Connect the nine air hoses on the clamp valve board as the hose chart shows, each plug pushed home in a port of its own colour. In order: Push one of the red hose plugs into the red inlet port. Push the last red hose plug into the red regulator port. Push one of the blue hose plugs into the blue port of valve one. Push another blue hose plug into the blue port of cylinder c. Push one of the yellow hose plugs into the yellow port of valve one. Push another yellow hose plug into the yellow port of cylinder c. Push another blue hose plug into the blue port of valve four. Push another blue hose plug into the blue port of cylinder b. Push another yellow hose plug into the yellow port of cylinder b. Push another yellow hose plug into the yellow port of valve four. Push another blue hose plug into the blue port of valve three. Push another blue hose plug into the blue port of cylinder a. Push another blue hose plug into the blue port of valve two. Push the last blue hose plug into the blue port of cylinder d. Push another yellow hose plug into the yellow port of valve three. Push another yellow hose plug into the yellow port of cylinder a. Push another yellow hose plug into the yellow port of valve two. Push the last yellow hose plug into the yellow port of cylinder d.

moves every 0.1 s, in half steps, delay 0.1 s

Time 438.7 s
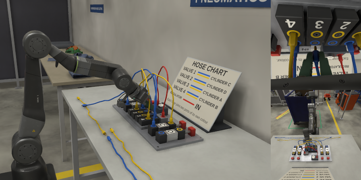C517 R522616554558571539444500583013e406535511

R500504498502502501500
R500510498
R498514499
R498516499
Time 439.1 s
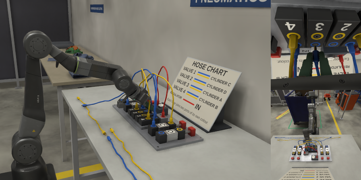C517 R522618554558571540445499583013e407536512

R498518500
R500520500
R500520500
R500524500
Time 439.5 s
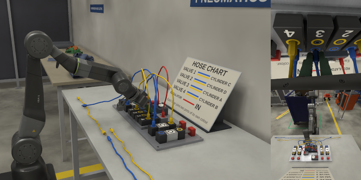C517 R522621554559570540444499583013e408536512

R500522500
hold
hold
R500506500
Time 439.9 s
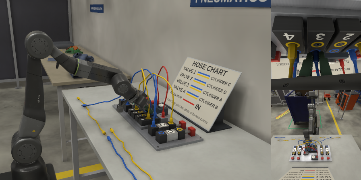C517 R522622554559570540444499583013e408536512

R500498500
R500496500
hold
hold
